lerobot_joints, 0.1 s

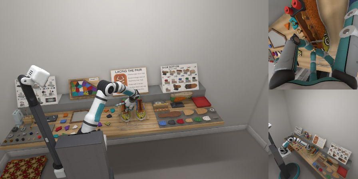R joints 43 34 97 37 54 98, 560 -295 123, 34 34 -87, -88 -20 -42, 13, tips 0 -15 132, 112 -36 130, 9 12 133, -8 12 133, -112 -37 129. Torso joints 693. Base. Camera -833 -279 1203, 85 -6 -53, -10 -99 -5
{"j1.pos": 42.8, "j2.pos": 34.4, "j3.pos": 96.6, "j4.pos": 36.9, "j5.pos": 54.1, "j6.pos": 97.7, "grip.pos": 8, "thumb_x.pos": 0.0, "thumb_y.pos": -14.8, "thumb_z.pos": 132.5, "index_x.pos": 111.7, "index_y.pos": -36.3, "index_z.pos": 130.3, "middle_x.pos": 8.7, "middle_y.pos": 11.8, "middle_z.pos": 132.6, "ring_x.pos": -8.3, "ring_y.pos": 11.6, "ring_z.pos": 132.7, "little_x.pos": -112.4, "little_y.pos": -36.6, "little_z.pos": 129.3, "t1.pos": 692.5, "forward.pos": 0.0, "left.pos": 0.0, "turn_left.pos": 0.0}

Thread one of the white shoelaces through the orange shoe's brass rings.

{"j1.pos": 46.8, "j2.pos": 39.5, "j3.pos": 92.2, "j4.pos": 44.5, "j5.pos": 61.8, "j6.pos": 84.2, "grip.pos": 8, "thumb_x.pos": 0.0, "thumb_y.pos": -14.0, "thumb_z.pos": 132.9, "index_x.pos": 113.2, "index_y.pos": -36.9, "index_z.pos": 129.5, "middle_x.pos": 8.4, "middle_y.pos": 11.4, "middle_z.pos": 132.9, "ring_x.pos": -8.8, "ring_y.pos": 12.3, "ring_z.pos": 133.1, "little_x.pos": -112.6, "little_y.pos": -36.7, "little_z.pos": 129.1, "t1.pos": 692.5, "forward.pos": -0.2, "left.pos": -0.3, "turn_left.pos": 0.0}
